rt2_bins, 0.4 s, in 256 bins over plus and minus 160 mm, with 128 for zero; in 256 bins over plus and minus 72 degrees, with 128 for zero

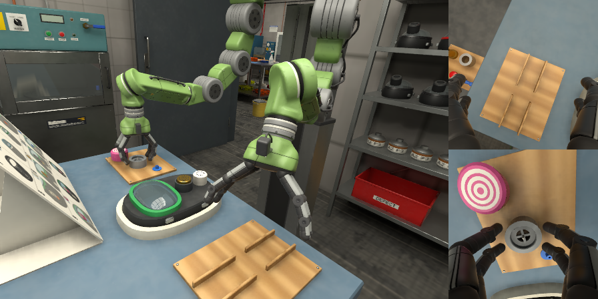R 560 -144 39, 0 0 -100, -99 10 0, 61, tips 18 -39 147, 18 38 147, -18 39 146, -18 -38 147. L 537 417 146, 41 20 -89, 43 -90 0, 126, tips 18 90 136, 18 -90 137, -18 -90 136, -18 90 137. Base. Camera 819 675 435, -57 -72 -39, -80 59 6

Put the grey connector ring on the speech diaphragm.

0 128 128 128 128 128 128 149 128 133 128 128 124 128 128 123 128 128 133 128 128 128 128 128 128 128 0 128 128 128 128 128 128 128 128 128 128 128 128 128 128 128
